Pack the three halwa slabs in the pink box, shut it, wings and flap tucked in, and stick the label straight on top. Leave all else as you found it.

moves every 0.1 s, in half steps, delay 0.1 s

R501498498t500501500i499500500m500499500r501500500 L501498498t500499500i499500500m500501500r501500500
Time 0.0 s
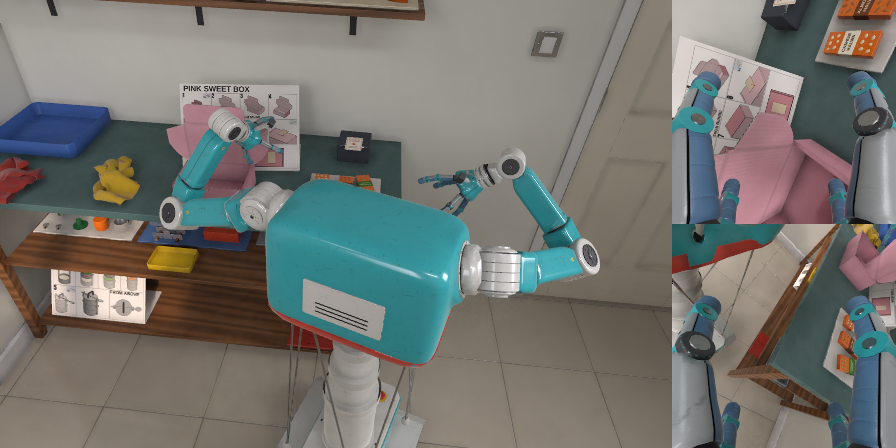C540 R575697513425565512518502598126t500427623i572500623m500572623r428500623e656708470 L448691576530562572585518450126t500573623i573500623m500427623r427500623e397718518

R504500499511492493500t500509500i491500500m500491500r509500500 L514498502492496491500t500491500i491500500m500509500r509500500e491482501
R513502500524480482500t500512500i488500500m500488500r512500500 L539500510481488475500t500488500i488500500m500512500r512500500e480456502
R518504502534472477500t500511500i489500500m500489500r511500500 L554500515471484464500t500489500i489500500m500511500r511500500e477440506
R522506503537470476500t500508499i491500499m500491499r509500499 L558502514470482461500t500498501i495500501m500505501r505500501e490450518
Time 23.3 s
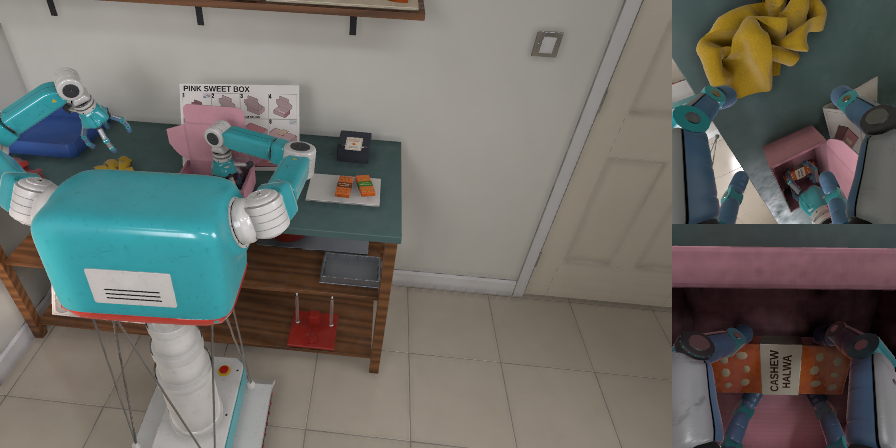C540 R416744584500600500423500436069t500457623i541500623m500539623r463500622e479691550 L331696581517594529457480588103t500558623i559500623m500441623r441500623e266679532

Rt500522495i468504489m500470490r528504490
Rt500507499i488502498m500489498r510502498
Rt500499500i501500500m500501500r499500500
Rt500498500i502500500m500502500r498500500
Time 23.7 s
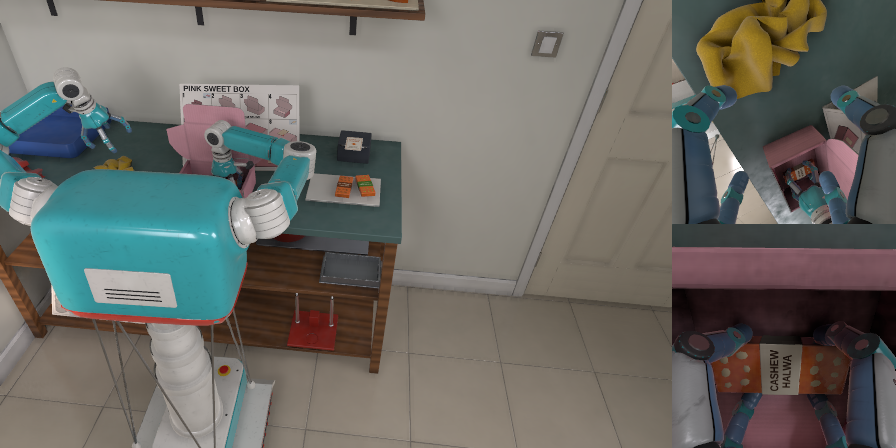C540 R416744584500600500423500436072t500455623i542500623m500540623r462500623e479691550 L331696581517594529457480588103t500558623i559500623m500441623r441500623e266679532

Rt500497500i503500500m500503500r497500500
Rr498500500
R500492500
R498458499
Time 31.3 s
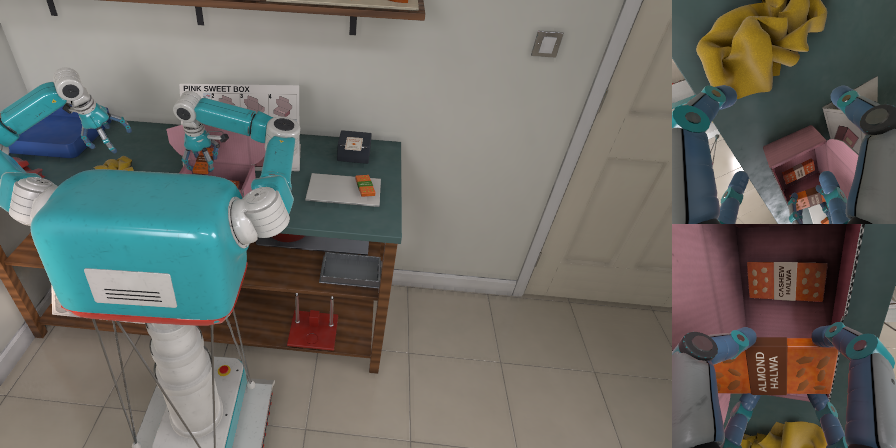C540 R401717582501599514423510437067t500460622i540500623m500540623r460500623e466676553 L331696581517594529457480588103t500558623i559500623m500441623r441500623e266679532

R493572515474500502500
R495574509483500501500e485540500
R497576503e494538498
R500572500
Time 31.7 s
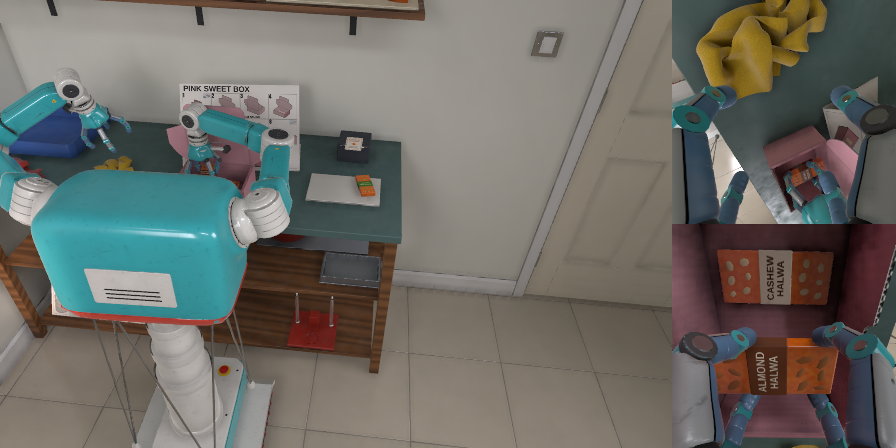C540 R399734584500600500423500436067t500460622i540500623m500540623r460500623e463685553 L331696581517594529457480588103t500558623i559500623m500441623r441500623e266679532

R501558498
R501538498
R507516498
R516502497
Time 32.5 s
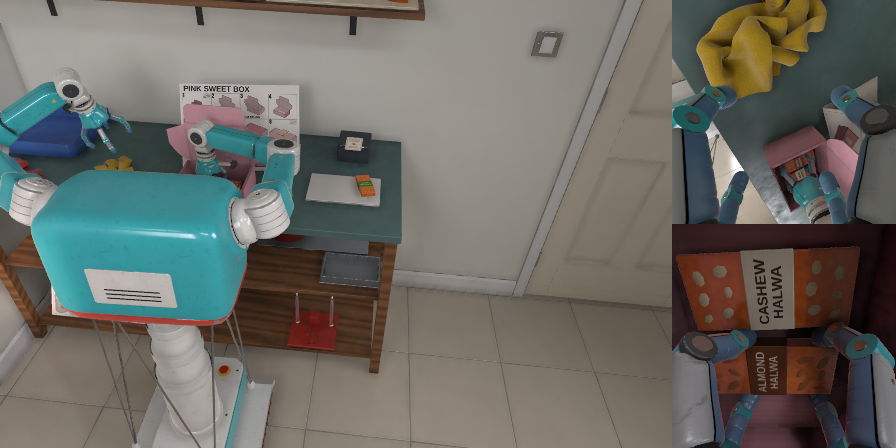C540 R404744584500600500423500436067t500460622i540500623m500540623r460500623e468690552 L331696581517594529457480588103t500558623i559500623m500441623r441500623e266679532

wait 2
R501498498t500515497i478500495m499478495r522500495
Rt500499500i499500500m500499500r501500500
Rt500499500i501500500m500501500r499500500
Rt500498500i502500500m500502500r498500500
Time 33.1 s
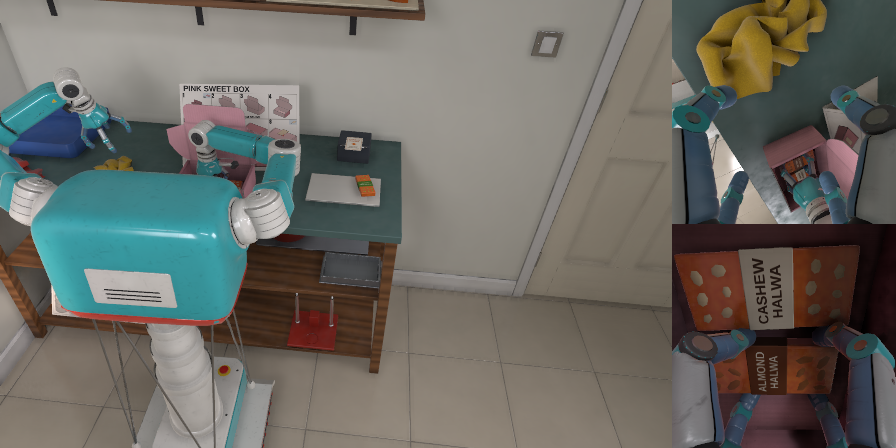C540 R404744584500600500423500436070t500459623i541500623m500542623r458500623e468691552 L331696581517594529457480588103t500558623i559500623m500441623r441500623e266679532

Rt500497500i503500500m500503500r497500500
hold
hold
Rm500501500r499500500
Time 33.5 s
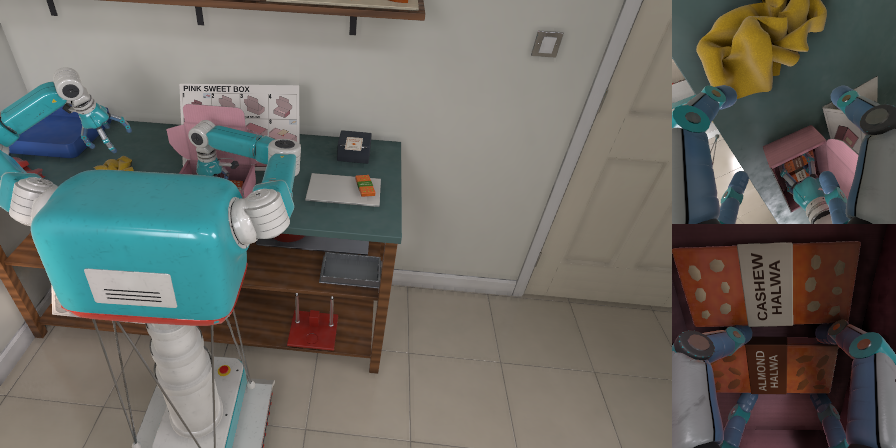C540 R404744584500600500423500436076t500456623i544500623m500545623r455500623e468691552 L331696581517594529457480588103t500558623i559500623m500441623r441500623e266679532

R500476500t500499500
R500442500i501500500
R499414496502500501500
R499404489504500501500
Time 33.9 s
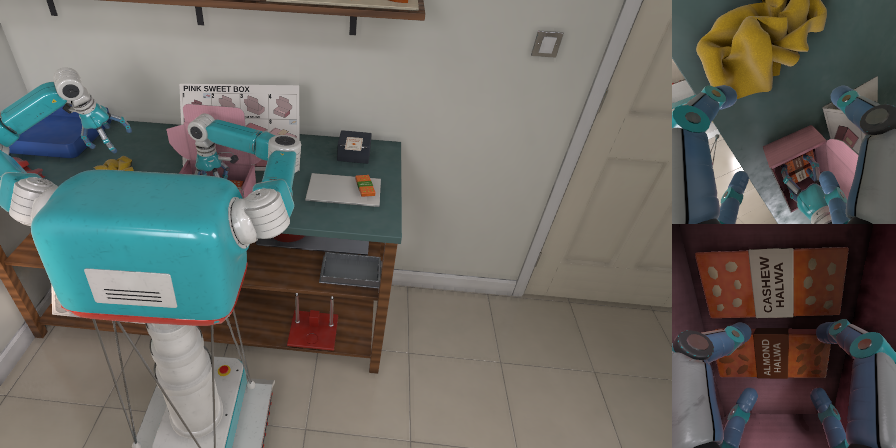C540 R404734584500600501423501436077t500455623i544500623m500545623r455500623e468685552 L331696581517594529457480588103t500558623i559500623m500441623r441500623e266679532

R505406483511500499500
R516406476521498498500e533440496
R540424473524496497500e553452491
R574456477520494498500e583476484
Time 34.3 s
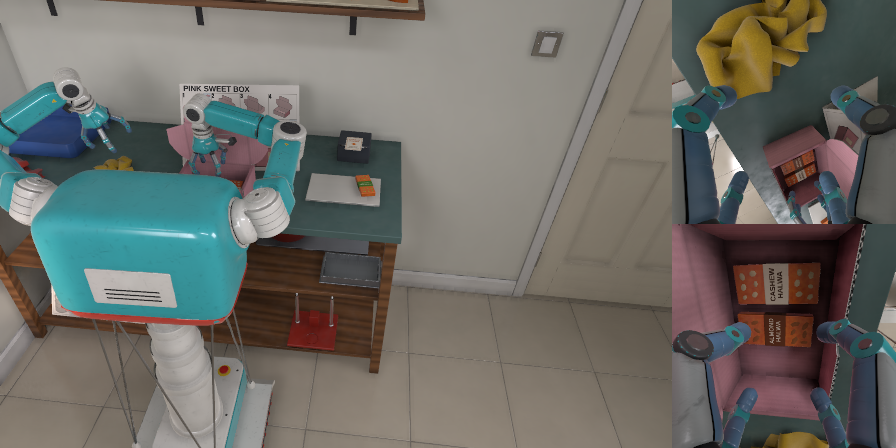C540 R408715580501599514424510436077t500455623i545500623m500545623r455500623e475674552 L330696581517594529457480588103t500558623i559500623m500441623r441500623e266679532

R599484485513492500500
R607492487511492499500
R607492487511492499500
R604492488511492499500
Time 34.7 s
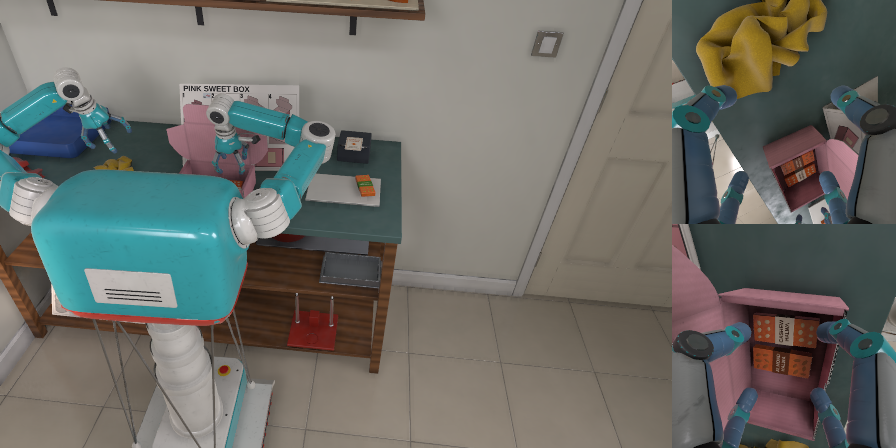C540 R430713577500597524428517433077t500455623i545500623m500545623r455500623e497674545 L331697581517594529457480588103t500558623i559500623m500441623r441500623e266679532

R605492493509492499500
R606494495507492498500
R606494497505492497500
R604496501503492497500
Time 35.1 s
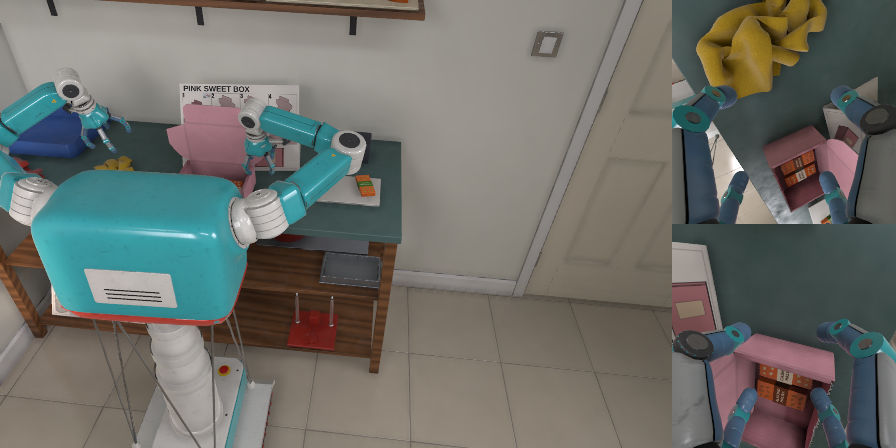C540 R453713576500596529432521429077t500455623i545500623m500545623r455500623e517674532 L331697581517594529457480588103t500558623i559500623m500441623r441500623e266679532

R605498506503494497500
R604498509501494496500
R605500514500494494500
R606500516498494493500e534484444
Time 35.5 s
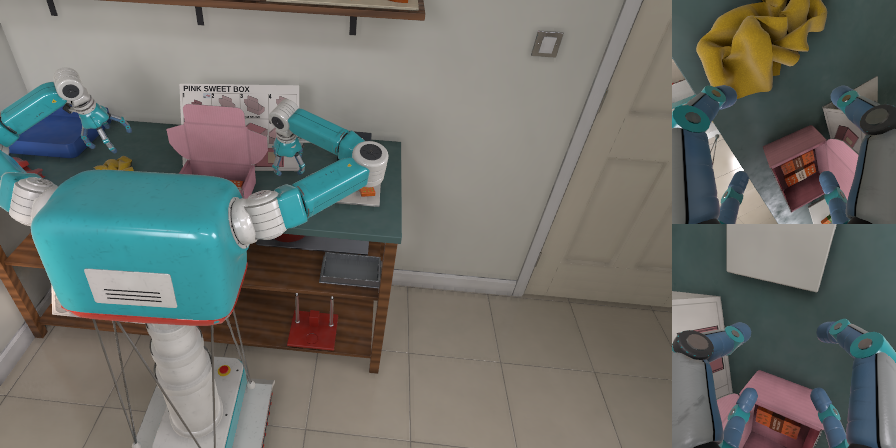C540 R476713578501595530437524426077t500455623i545500623m500545623r455500623e529674518 L331696581517594529457480588103t500558623i559500623m500441623r441500623e266679532

R603502519495496494500
R602502523495496494500
R602504523494496492500
R604502524494496492500
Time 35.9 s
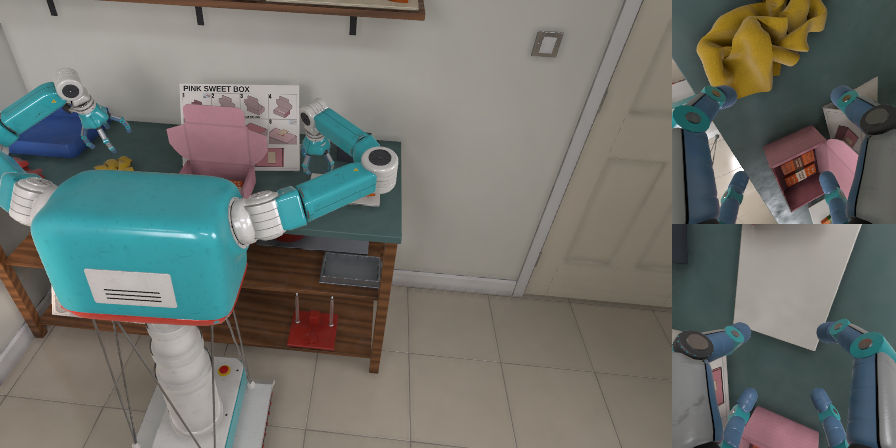C540 R498714583505596527441525423077t500455623i545500623m500545623r455500623e534672510 L331697581517594529457480588103t500558623i559500623m500441623r441500623e266679532

R602502523494494492500
R602504523496494492500
R599504525496496492500
R601502525494496492500
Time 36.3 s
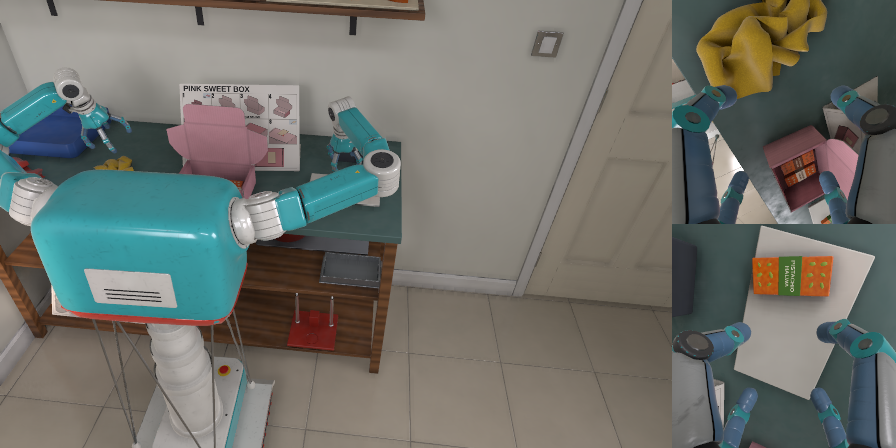C540 R520716589509597523445524420077t500455623i545500623m500545623r455500623e534673508 L331696581517594529457480588103t500558623i559500623m500441623r441500623e266679532

R578502518495496494500
R537498507
hold
hold
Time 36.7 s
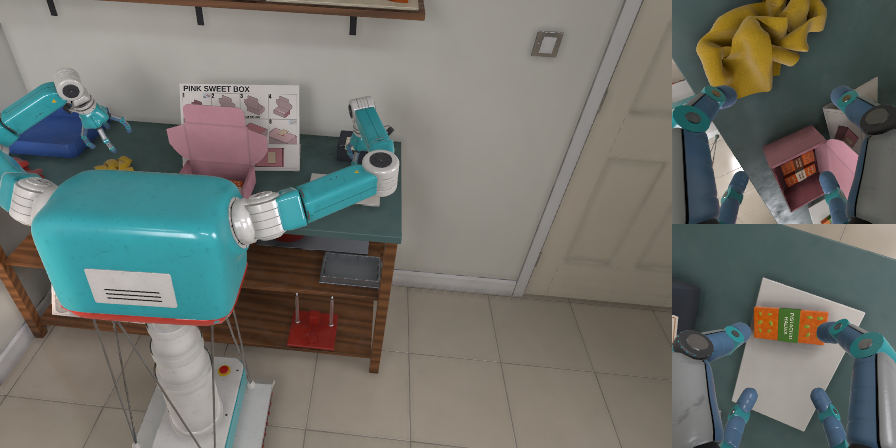C540 R531716591511597521447524419077t500455623i545500623m500545623r455500623e534674510 L331697581517594529457480588103t500558623i559500623m500441623r441500623e266679532

hold
hold
R505526506487502507500t500496500i504500500m500504500r496500500
R508556513475504513500t500491500i510500500m500509500r491500500
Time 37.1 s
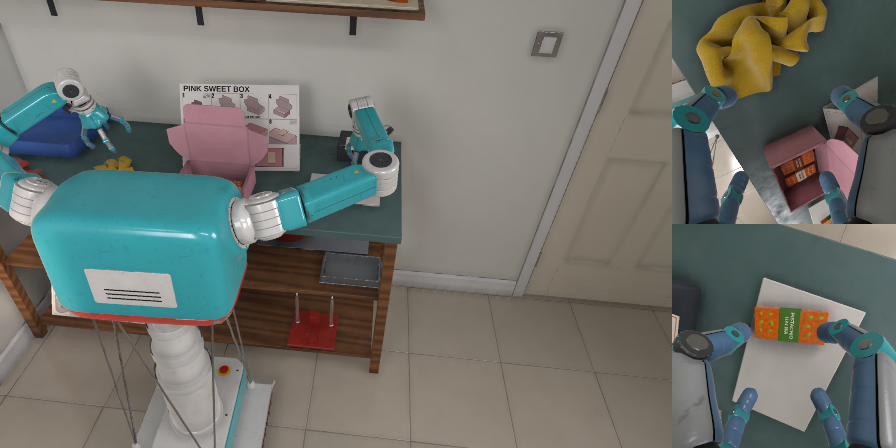C540 R531718592510598518446521418078t500454623i545500623m500546623r454500623e533675512 L330696581517594530457480588103t500558623i559500623m500441623r441500623e266679532

R509572518472506514500i509500500
R510568516477506512500
R506558506485504508500
R504552501492502504500
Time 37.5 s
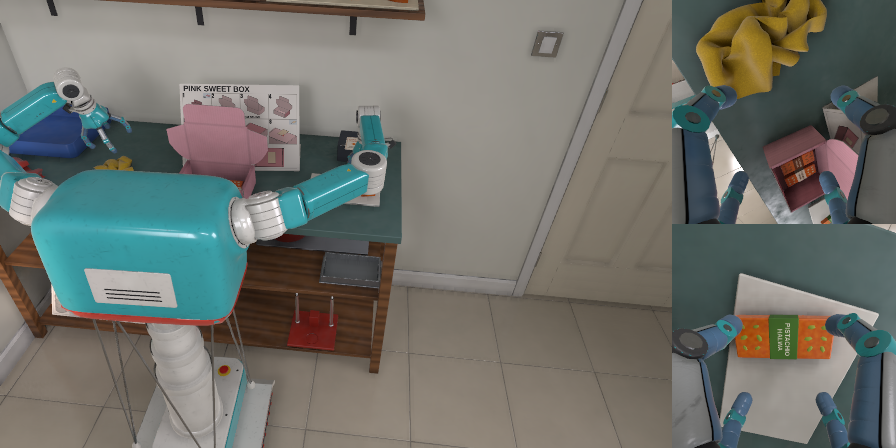C540 R533734595501600501442501419094t500446623i554500623m500554623r447500623e526682523 L331697581517594529457480588103t500558623i559500623m500441623r441500623e266679532

R502544501497500501500e493516508
R501538498e497512501
R498520499
hold
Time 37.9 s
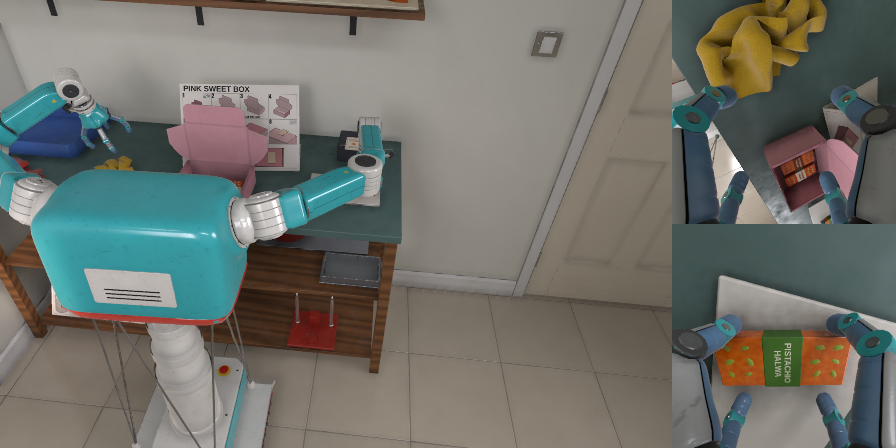C540 R533742595500600499442500419094t500446623i554500623m500554623r446500623e525685524 L331696581517594529457480588103t500558623i559500623m500441623r441500623e266678532

hold
R501496498
Rt500506500i496500500m500496500r505500500
Rt500514500i488500500m500488500r513500500
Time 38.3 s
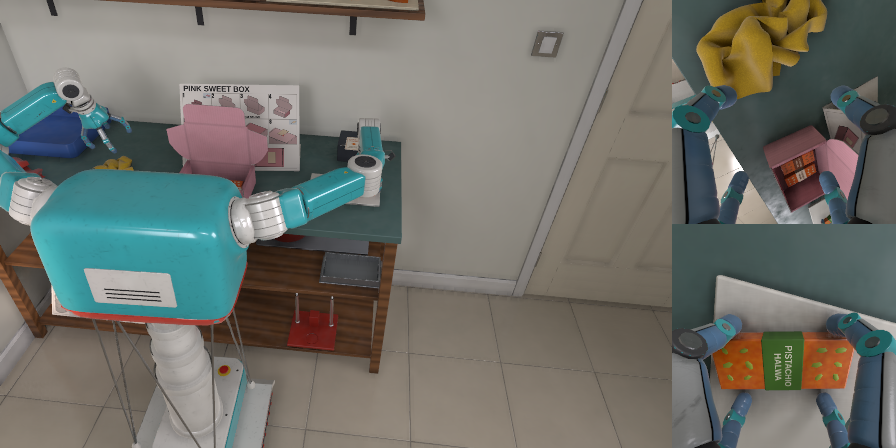C540 R533742595500600500442500419093t500447623i554500623m500553623r447500623e525685524 L331697581517594529457480588103t500558623i559500623m500441623r441500623e266679532

Rm500488500
Rt500508500i488500500m500488500r512500500
Rt500499500i488500500m500488500r504500500
Rt500503499i493500499m500494499r507500499
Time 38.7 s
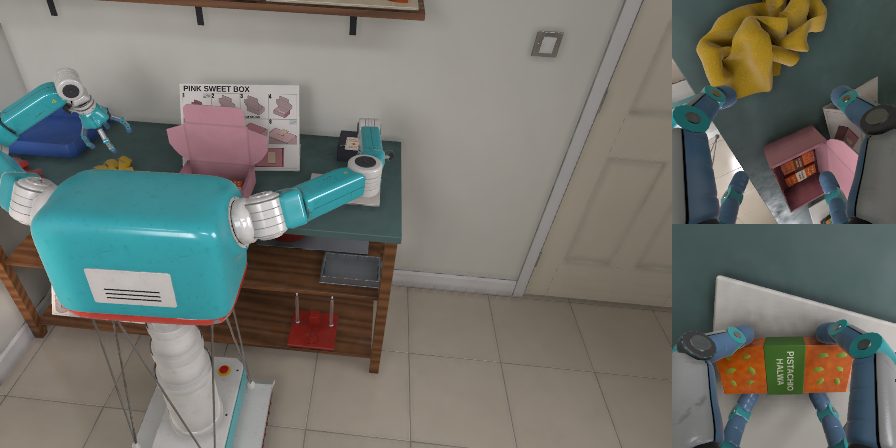C540 R533742595500600500442500419071t500457623i543500624m500542623r457500623e525685524 L331697581517594529457480588103t500558623i559500623m500441623r441500623e266678532

R499490497t500516497i478500495m500479495r524500495
R499464497t500527492i464500487m500465487r538500487
R496432499503500499500t500530490i459500483m500460483r541500483
R479412493508500496500
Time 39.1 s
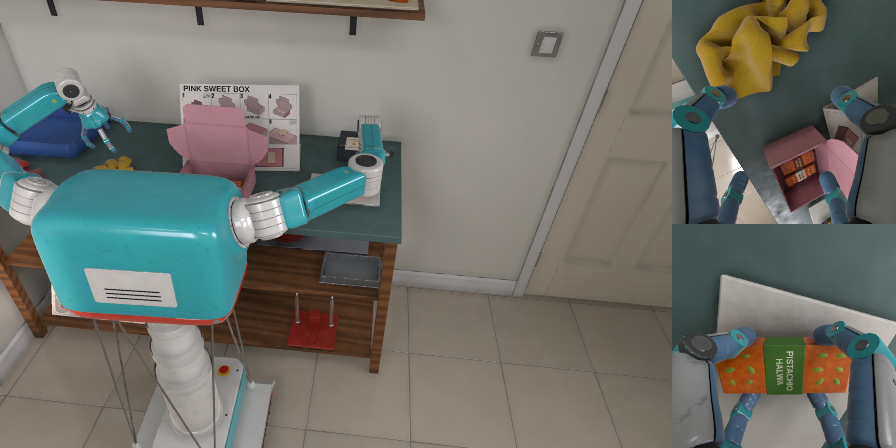C540 R532736595500600500442500419066t500460622i541500623m500540623r460500623e525683523 L331697581517594529457480588103t500558623i559500623m500441623r441500623e266678532

R460412486513500493500t500528490
R438420477517502493500
R422432474516502495500i461499484
R408454471515504498500e515478471
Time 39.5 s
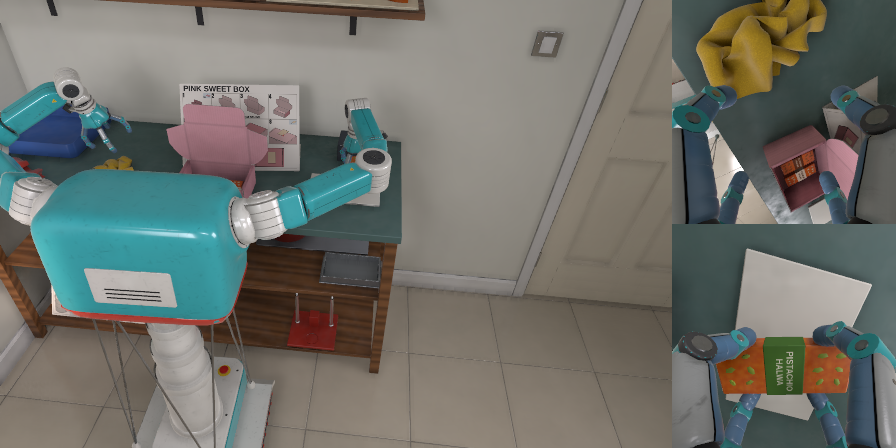C540 R520719591506599511441512420066t500460622i541500623m500540623r460500623e531675516 L331696581517594529457480588103t500558623i559500623m500441623r441500623e266678532

R402472472511504504500e508480481
R399484468509504505500e505490489
R397484468509506505500
R395484467511506505500
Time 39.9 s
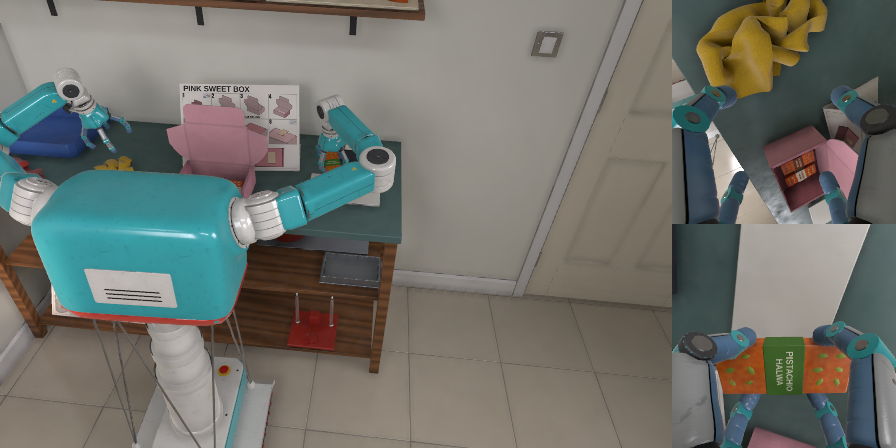C540 R498715585504598520438518423066t500460622i541500623m500540623r460500623e532673513 L331696581517594530457480588103t500558623i559500623m500441623r441500623e266678532

R396490470508506507500
R395488474506506506500t500527491i461499484r539499484
R395488476507506504500i461499484r539499484
R394488477505504504500i461499484r539499484
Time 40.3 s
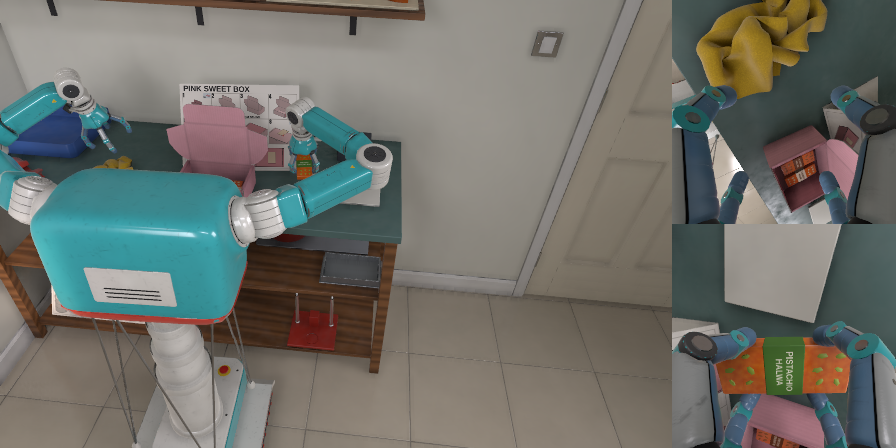C540 R476714579501597525434520427066t500460622i541500623m500539623r460500623e528674519 L331697581517594529457480588103t500558623i559500623m500441623r441500623e266678532

R393490481503504503500i461499484r539499484e457500558
R393492488503506503500i461498484r539499484e444496564
R392494491501506503500i461498484r539498484
R392496496499506502500i461498484r539498484
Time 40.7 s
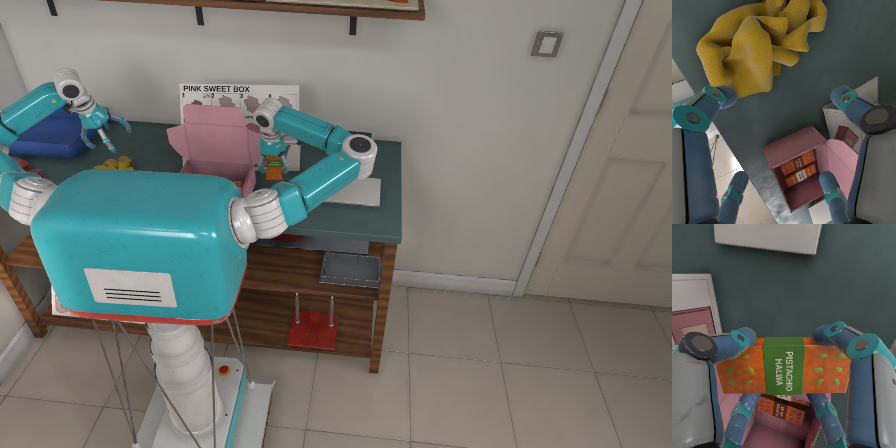C540 R453713577500596527431520430066t500460622i541500623m500539623r460500623e516674532 L331697581517594529457480588103t500558623i559500623m500441623r441500623e266679532

R391496502497506503500i461498484r539498484
R392498504496506501500i461498484r539498484
R393498507496506501500i461498484r539498484
R393500508496506501500i461498484r539498484
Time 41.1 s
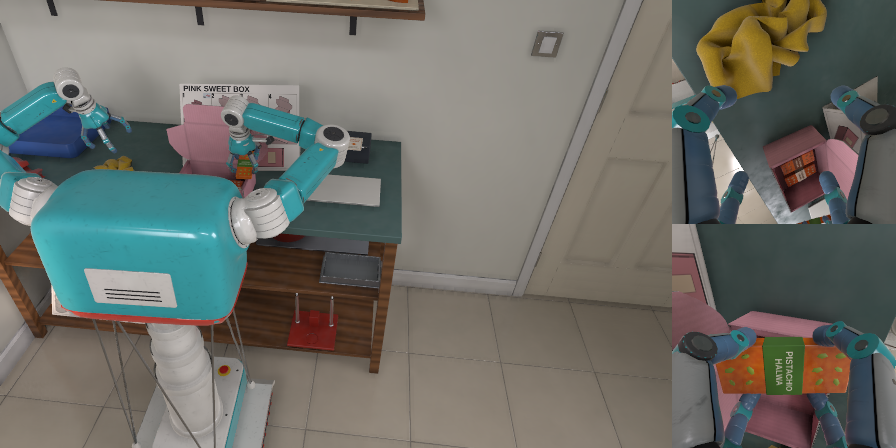C540 R429713578500597524428517433066t500460622i541500623m500539623r460500623e496674545 L331696581517594529457480588103t500558623i559500623m500441623r441500623e266679532

R392500510496504501500i461498484r539498483
R394500511494504500500i461498484r539498483
R394500511494506500500i461498484r539498484
R392500510496506501500i461498484r539498484
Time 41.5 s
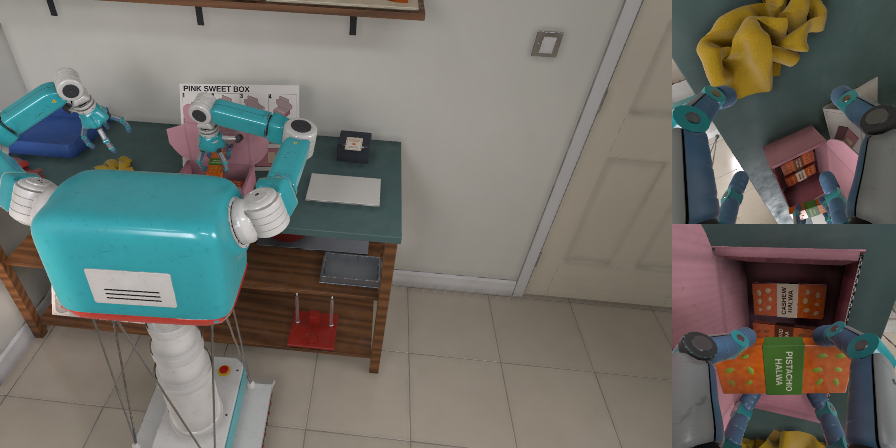C540 R406714581501598519425514435066t500460622i541500623m500539623r460500623e473674552 L331697581517594529457480588103t500558623i559500623m500441623r441500623e266679532

R399500508496506501500i461498484r539498484
R438498504i461498484r539498484
R481498500i461497484r539497484
Ri461497484r539497484
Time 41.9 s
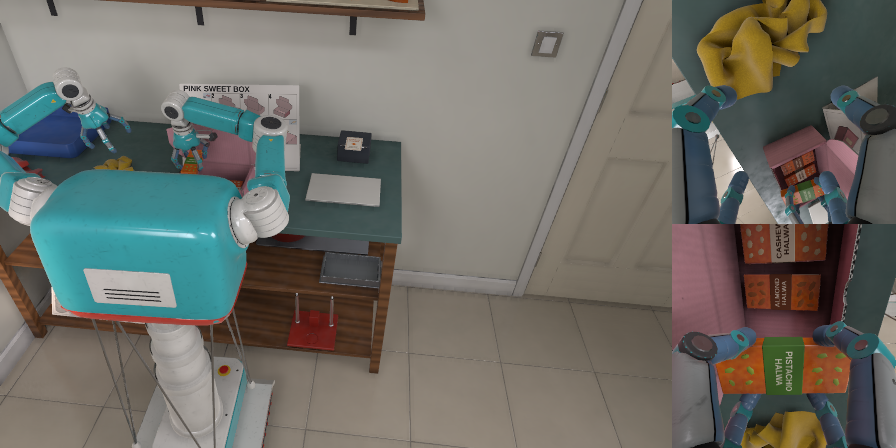C540 R392715582502599517423512437066t500460622i541500623m500539623r460500623e458673552 L330697581517594529457480588103t500558623i559500623m500441623r441500623e266679532

Ri461497484r539497484
R498498499499500502500i461497484r539497484
R494508506495498511500i461497484r539497484
R491522516487498521500i461497484r539497484
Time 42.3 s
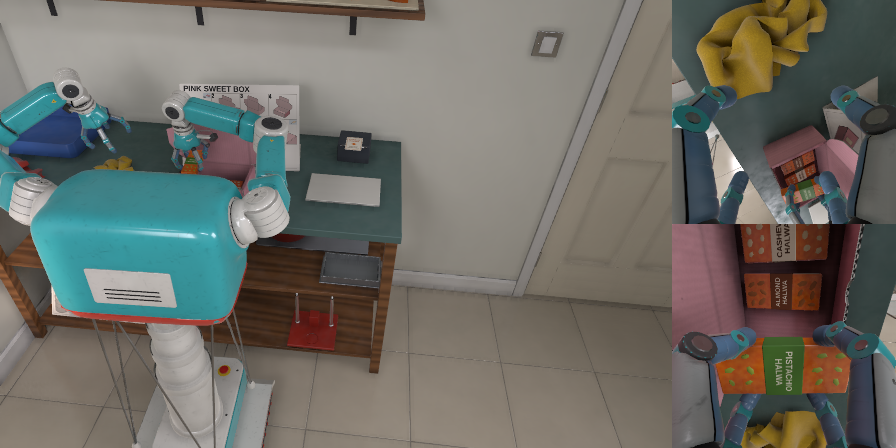C540 R392716583498599516423509437066t500460622i541500623m500539623r460500623e459675552 L331696581517594529457480588103t500558623i559500623m500441623r441500623e266679532

R489530522483498526500i461497484r539497484
R490536520483498526500i461497484r539497484
R491548514487498521500i461497484r539497484
R493560508491498514500i461497484r539497484e507544498
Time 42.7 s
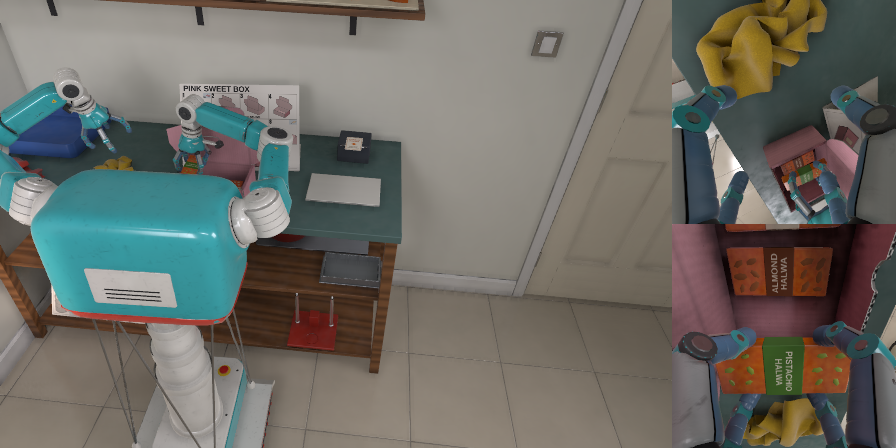C540 R389725587481598504424487436066t500460622i541500623m500539623r460500623e462684553 L331696581517594529457480588103t500558623i559500623m500441623r441500623e266679532

R497568503i461497484r539497484e505538497
R500566500499500502500i461497484r539497484
R499554497i461496484r539497484
R500538500i461496484r539496484
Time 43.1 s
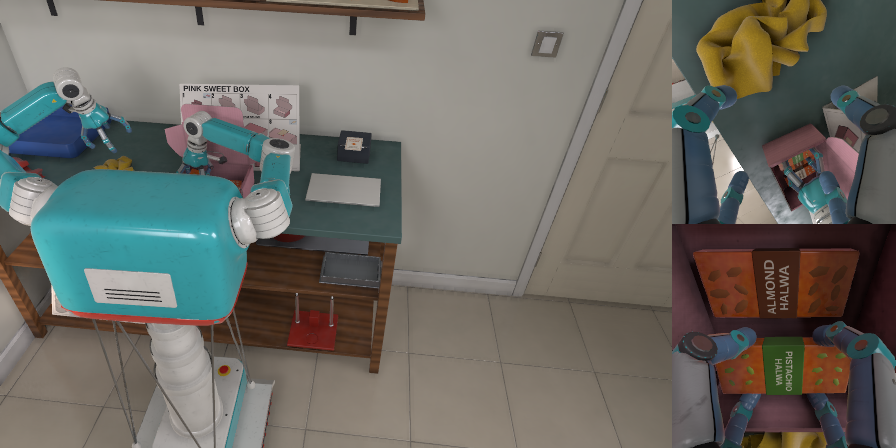C540 R389739588478597502425484436066t500460622i541500623m500539623r460500623e463692552 L331696581517594529457480588103t500558623i559500623m500441623r441500623e266679532

R503520499500500494500i461496484r539496484
R505508497500500485500i461496484r539496484
R508502496500500479500i461496484r539496484
R511502497498500479500i461496484m500462484r539496484
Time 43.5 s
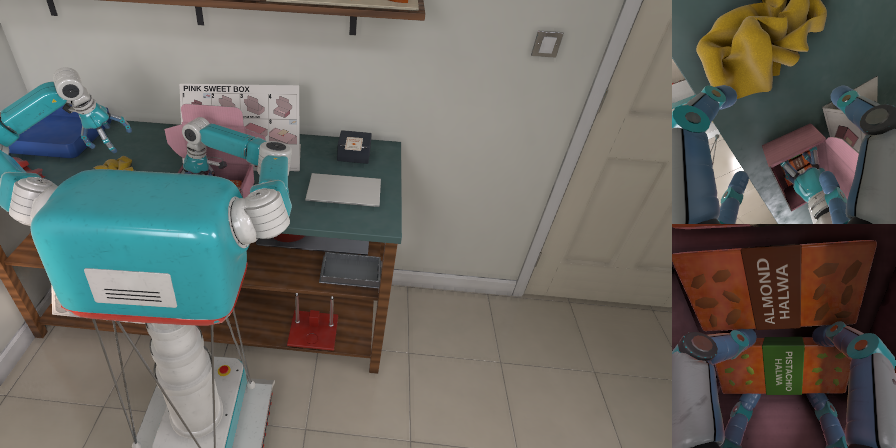C540 R390743587487599501424491436066t500460622i541500623m500539623r460500623e459692552 L330696581517594529457480588103t500558623i559500623m500441623r441500623e266679532

R507500498498500485500i461496483r539496483
R503498499i461496483r539496483
Ri461496484r539496483
Ri461496484r539496483
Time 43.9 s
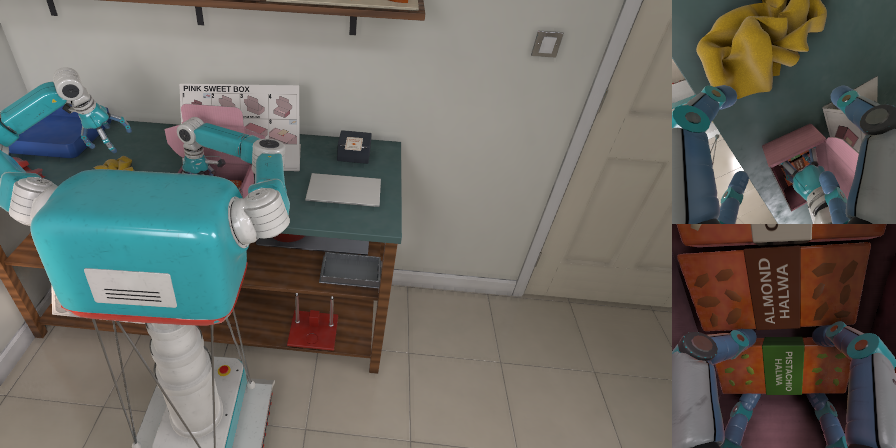C540 R391744587493600501423495436066t500460622i540500623m500539623r460500623e457691552 L331696581517594529457480588103t500558623i559500623m500441623r441500623e266679532

Ri461496484r539496483
Rt500521494i469498490m500470490r531498490 L501496498t500495500i496500500m500504500r504500500
Rt500507499i489499498m500489498r511499498 L508494496502506501500t500487500i488500500m500512500r512500500
Rt500499500i501500500m500501500r499500500 L516494495501512503500i488500500m500512500r512500500
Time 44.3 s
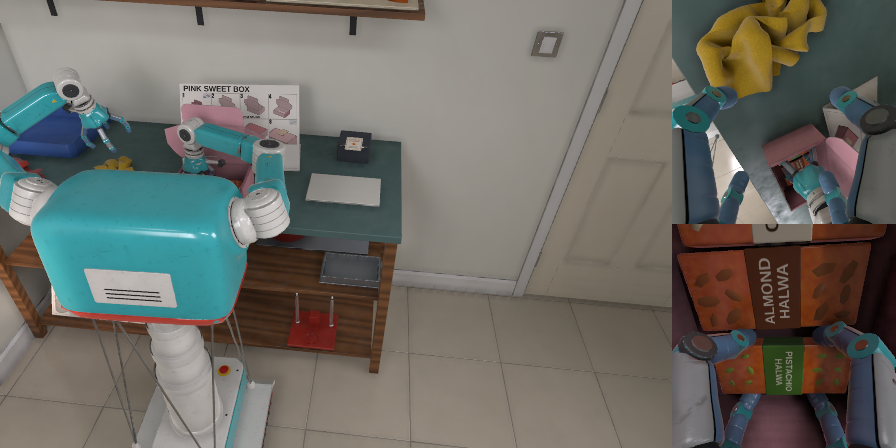C540 R391744587493600501423495436067t500460622i541500623m500540623r459500623e457691552 L331696581518594530458480589094t500553623i555500623m500445623r445500623e266678533

Rt500498500i502500500m500502500r498500500 L519494493501516503500i488500500m500512500r512500500
R501492498t500497500i503500500m500503500r497500500 L521492494503516503500t500497500i488500500m500512500r512500500
R503468499t500497500 L519490493503516503500t500497500i488500500m500512500r512500500
R505438497i502500500m500502500 L519492493503516503500t500496500i488500500m500512500r512500500e508486507
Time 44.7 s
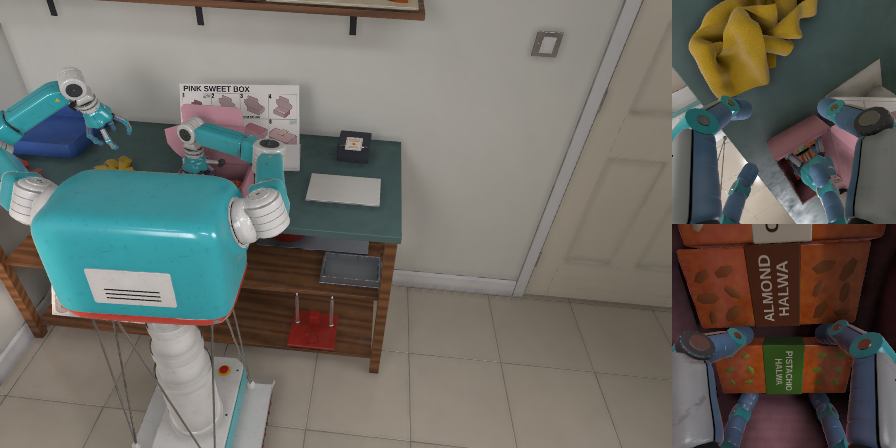C540 R391741587493600501423495436074t500456623i544500623m500543623r456500623e457690552 L335695580519594529469478593071t500545623i540500623m500460623r460500623e269678535

R506424495r499500500 L519492493501514503500t500492500i488500500m500512500r512500500e503482503
R507422492503500499500m500501500 L519492493503514503500t500488500i488500500m500512500r512500500e508486507
R514424481511500499500m500501500 L519494493503516503500t500488500i488500500m500512500r512500500e510494509
R521422473517500499500 L521492494501516503500t500487500i495500500m500505500r505500500e508494509
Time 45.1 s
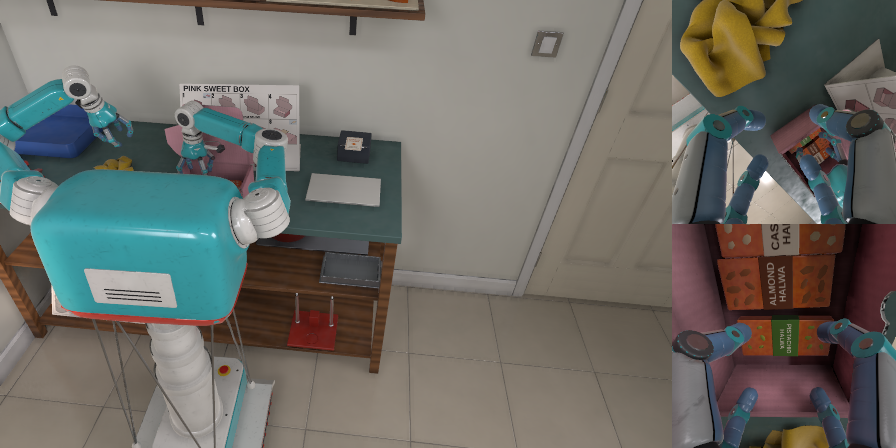C540 R393725586493600504423498436076t500455622i545500623m500544623r455500623e460681553 L339694579520594528480475595046t500533624i527500623m500473623r473500623e270675536

R526424464520500498500 L521492494501516503500t500490500i497500500m500503500r503500500e513498512
R525428462521500498500 L518492495504514501500t500492497i488500495m500512495r512500495
R517458474513500498500 L510496495502508501500t500496500i497500500m500503500r503500500
R507482490504500499500 Lt500493498i491500497m500509497r509500497
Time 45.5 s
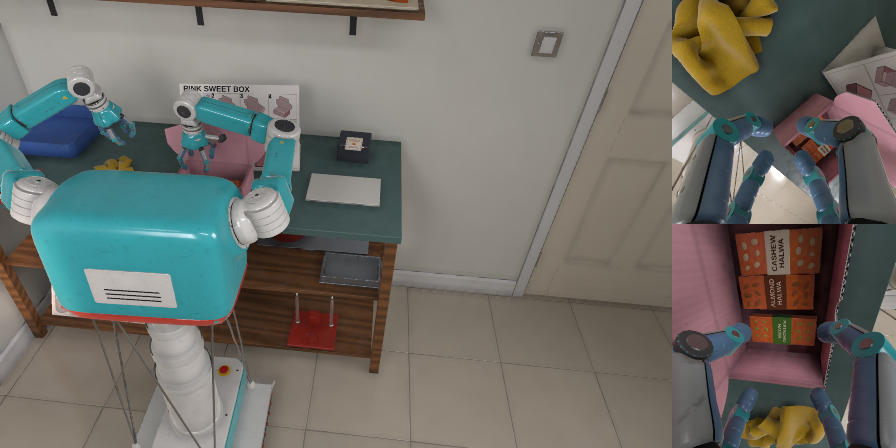C540 R398712579494598518423507436076t500455622i545500623m500545623r455500623e468674552 L343693578522594528490474596027t500523622i518500621m500482621r482500621e272675538

R501496498 Lt500486495i484500492m500516492r516500492
Lt500500501i503500501m500497501r497500501
B499500500
Lm500488505 B491500500
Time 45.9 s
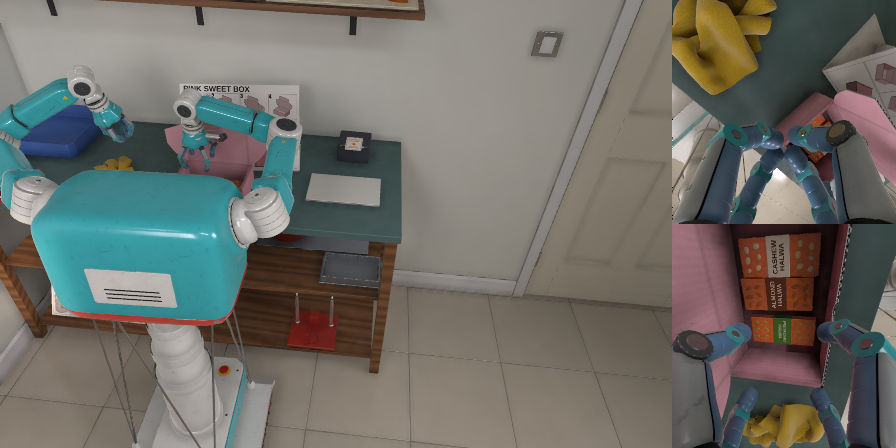C540 R398712579494598518423507436076t500455622i545500623m500545623r455500623e468674552 L343693578522594527490474596020t500518622i516500621m500484621r484500621e272675538

R499496497 B480500500
B475500500
B480500500
hold
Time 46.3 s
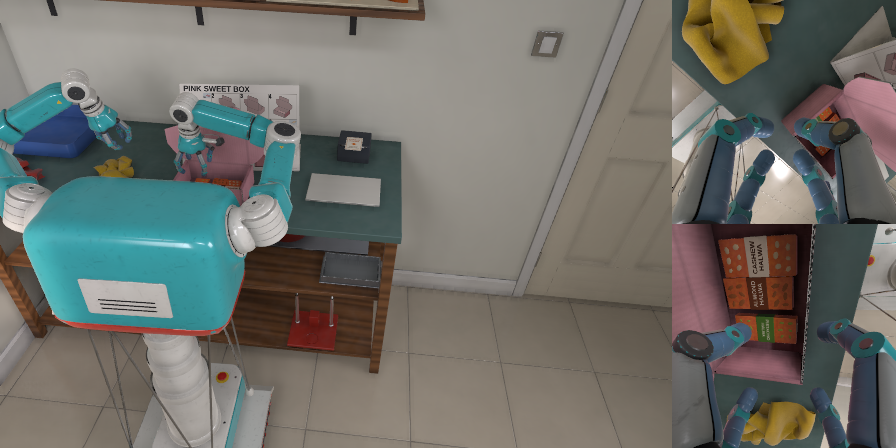C540 R398711570494598518423507436076t500455622i545500623m500545623r455500623e468674544 L343693568522594528490474596029t500521623i521500623m500479623r479500623e272675530

hold
hold
hold
hold
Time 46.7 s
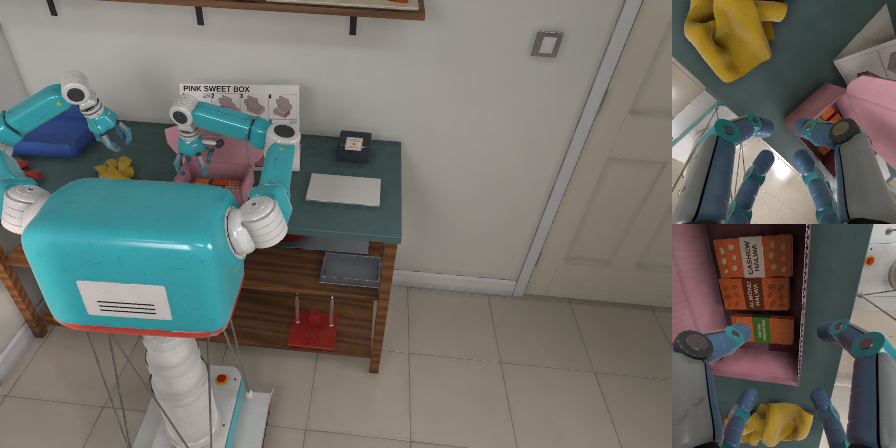C540 R398712570494598518423507436076t500455622i545500623m500545623r455500623e468674543 L343693569522594527490474596029t500521624i521500623m500478623r479500623e272675529

hold
R536480507503480499500t500502500i497500500m500497500r503500500 L522490524503518503500
R570462511508460496500t500511500i489500500m500489500r511500500 L543480543506538506500
R588454515509452497500t500512500i488500500m500488500r512500500 L555476553508546509500
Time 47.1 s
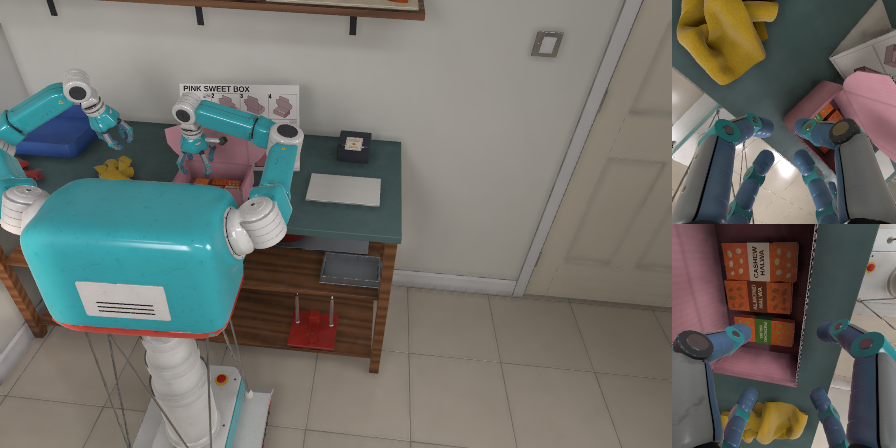C540 R405708572493598520433510426070t500458623i542500623m500542623r458500623e475673542 L347692574523594526503472596029t500521624i521500623m500478623r479500623e277675533

R583456515508452494500t500511500i488500500m500488500r512500500 L552480554508546509500
R581454515508452494500t500511500i488500500m500488500r512500500 L549482557508546509500
R583456515508454494500t500511500i488500500m500488500r512500500 L552486560508546509500
R585456516508452494500t500502500i495500499m500495499r505500499 L554494569508546509500
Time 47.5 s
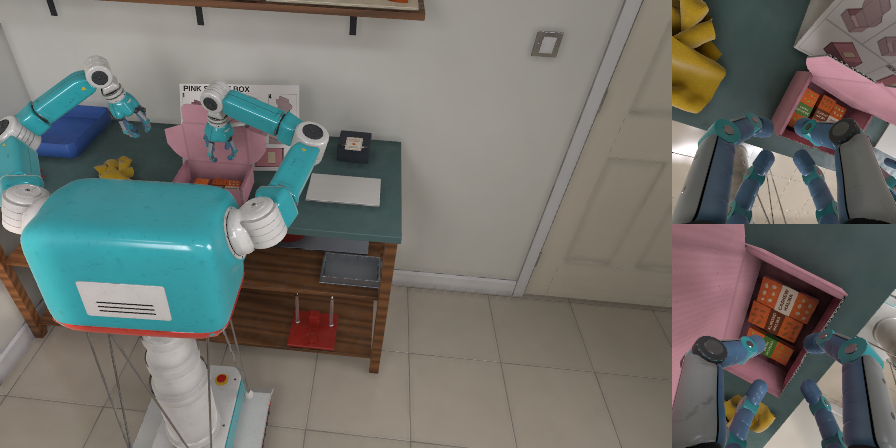C540 R423700575489597523463517409041t500473623i528500623m500527623r473500623e491670538 L358689586526594522537469588029t500521624i521500623m500478623r479500623e290673542

R583456515508452494500t500511496i482500493m500482493r518500493 L551502579506544506500
R581458515508452496500t500501500i497500499m500497499r503500499 L547512584506538506500
R576462519508452496500t500512496i484500494m500485494r515500494 L543518578506532506500
R560470529508452494500t500498502i504500503m500505503r496500503 L525512548505520504500
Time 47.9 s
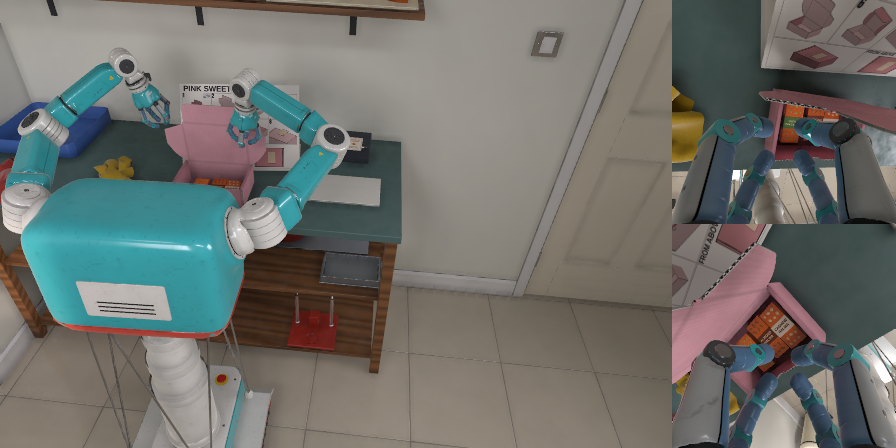C540 R440691579484596524498524403024t500480621i517500620m500517620r483500620e503669532 L368692604527595518562469572029t500521624i521500623m500478623r479500623e308671548

R539480542508454494500t500504499i494500499m500494499r506500499 L507502517
R515492553508454494500t500511495i484500492m500484492r516500492
R499504565510452495500t500497502i506500503m500505503r494500503
R488510572510452495500i510500504
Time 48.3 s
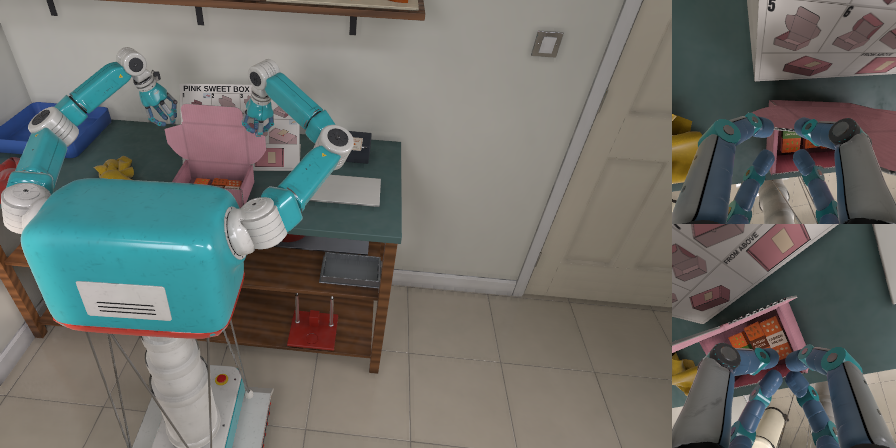C540 R445690591479595523532529410008t500488619i508500618m500508618r492500617e501669533 L369692606527595518565468569029t500521624i521500623m500478623r479500623e310670548

R484512571510456495500
R489506543508472496500
R496500513t500499500i503500501
R500496500502498501500r499500500
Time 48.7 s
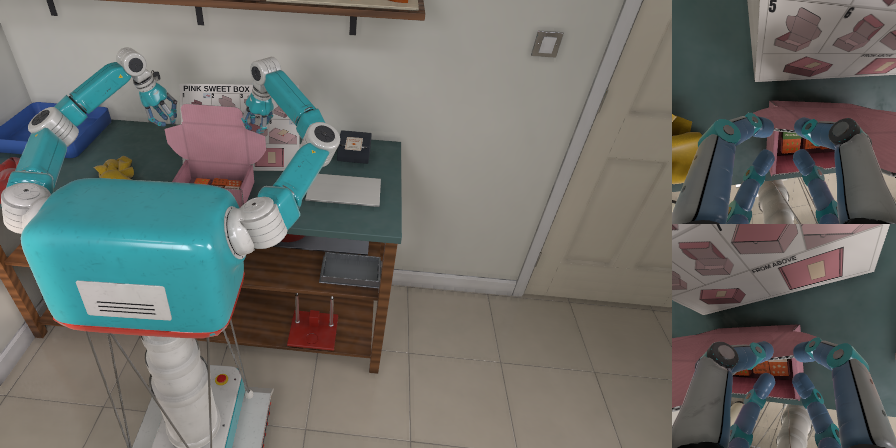C540 R443692601477594523551532420029t500478623i521500623m500521623r479500623e494670536 L369693606527595518564468569029t500521624i521500623m500478623r479500623e310671548

Rm500501500
R499498497
R499502496 L501500498
R503518497 L497518501
